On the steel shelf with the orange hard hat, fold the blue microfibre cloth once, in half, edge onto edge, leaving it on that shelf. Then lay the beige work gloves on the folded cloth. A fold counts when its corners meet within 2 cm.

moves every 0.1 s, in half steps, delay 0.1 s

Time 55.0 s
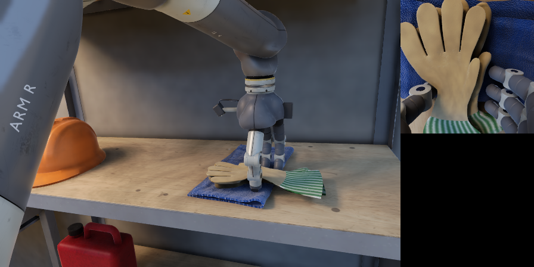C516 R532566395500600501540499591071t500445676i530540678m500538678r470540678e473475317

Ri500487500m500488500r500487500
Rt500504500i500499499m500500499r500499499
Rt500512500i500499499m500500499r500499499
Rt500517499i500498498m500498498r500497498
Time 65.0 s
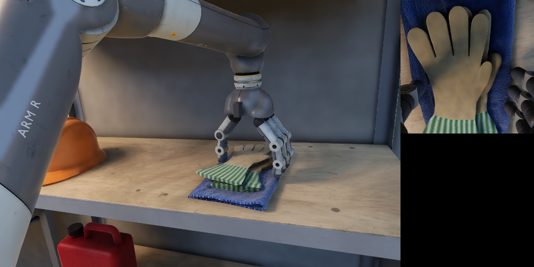C516 R529564409501600502584500446131t500422676i530576678m500576678r470575678e466485332

R498448495510500495500t500491500m500510500r500510500
R495436490518500492500t500494500
R489442479526500486500i500501500
R484460469532500482500
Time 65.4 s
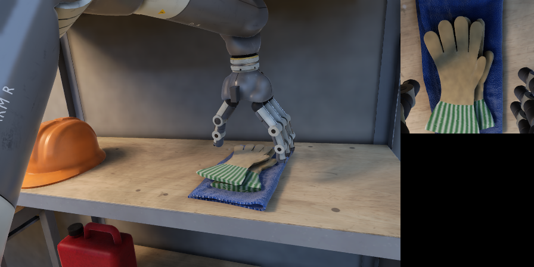C516 R528552407507599515584502446150t500413676i530586678m500586678r470585678e461475320

R480468463537500481500
R477472458532500482500
R477476451526500486500
R475480451524500487500
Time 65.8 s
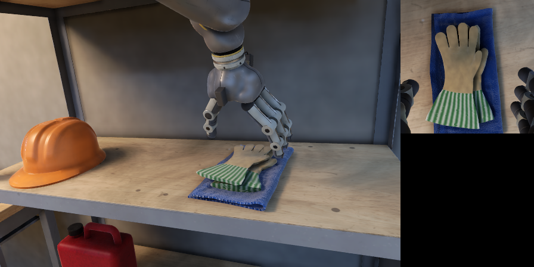C516 R523545398520590538584504447151t500412676i530586678m500586678r470585678e455462292

R475482451521500489500
R474482450521500490500
R474482450519502490500
R475482452519500490500e518504394
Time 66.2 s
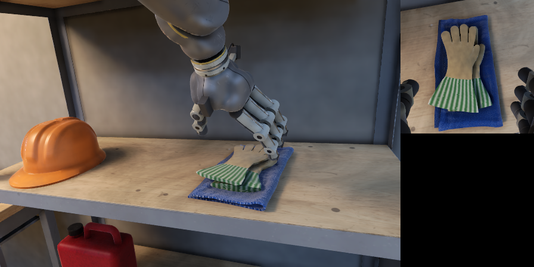C516 R518542389526582551585506447151t500412676i530586678m500586678r470585678e460459270

R479484458516500491500e504508412
R483488470511500493500
R491496488
R501500498
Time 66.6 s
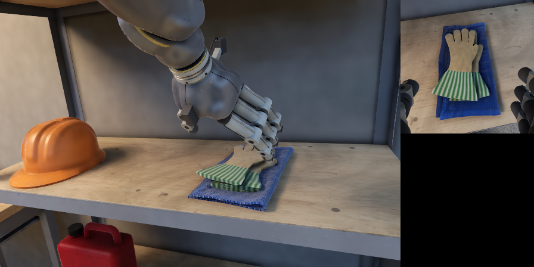C516 R514538381531574560585506448151t500412676i530586678m500586678r470585678e462460251

hold
hold
hold
hold
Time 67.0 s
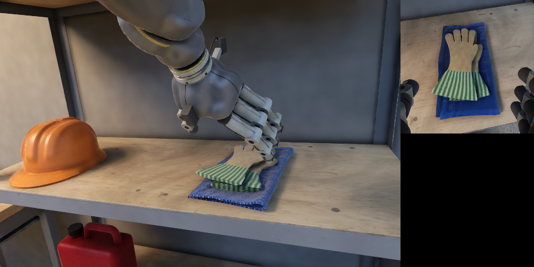C516 R514538381531574559585506448151t500412676i530586678m500586678r470585678e462460250

hold
hold
hold
hold
